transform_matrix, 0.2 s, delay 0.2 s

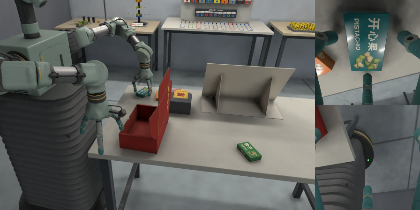R 425 -250 938, 0 0 -100, -60 -80 0, 142, tips 0 -82 146, 71 41 147, -71 41 147. L 401 399 801, 0 0 -100, -98 -19 0, 100, tips 0 58 147, 50 -29 147, -50 -29 147. Base. Camera 771 -877 1469, -19 84 -50, 97 23 1
right matrix: 0.796 -0.605 -0.002 0.425 -0.605 -0.796 -0.004 -0.250 0.001 0.004 -1.000 0.938; gripper: 0.142; thumb: 0.000 -0.082 0.146; index: 0.071 0.041 0.147; middle: -0.071 0.041 0.147
left matrix: 0.195 -0.981 -0.003 0.401 -0.981 -0.195 0.000 0.399 -0.001 0.003 -1.000 0.801; gripper: 0.100; thumb: 0.000 0.058 0.147; index: 0.050 -0.029 0.147; middle: -0.050 -0.029 0.147
base: 0.000 0.000 0.000

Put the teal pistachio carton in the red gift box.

right matrix: 0.797 -0.605 -0.001 0.425 -0.605 -0.797 -0.003 -0.250 0.001 0.003 -1.000 0.938; index: 0.071 0.041 0.146; middle: -0.071 0.041 0.146
left matrix: 0.195 -0.981 -0.002 0.401 -0.981 -0.195 0.000 0.399 0.000 0.002 -1.000 0.801; gripper: 0.089; thumb: 0.000 0.053 0.147; index: 0.044 -0.025 0.147; middle: -0.045 -0.027 0.147
